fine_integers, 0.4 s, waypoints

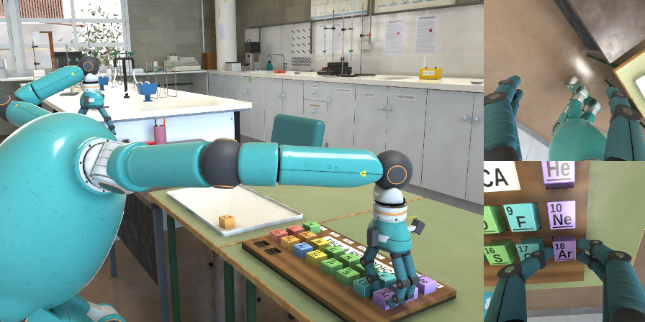R 437 -728 805, -1 -2 -100, -5 -100 2, 34, tips 0 -25 145, 12 26 147, -12 26 146. L 221 462 979, -1 1 -100, 69 -72 -1, 126, tips 0 75 145, 12 -74 147, -12 -74 147. Base. Camera -203 -1269 1251, 51 83 -23, 85 -53 -2
43652,-72833,80498,31230,-851,-187,3444,0,-2538,14517,1152,2640,14686,-1152,2593,14628,22093,46195,97865,-29044,-11687,34,12610,0,7513,14545,1151,-7407,14654,-1152,-7407,14654,0,0,0

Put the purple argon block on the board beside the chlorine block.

43654,-72834,81823,31224,-841,-191,4360,0,-3436,14599,1152,3041,14686,-1151,2953,14627,22103,46181,97833,-29045,-11687,34,12610,0,7515,14544,1152,-7407,14654,-1151,-7407,14654,4,3,0
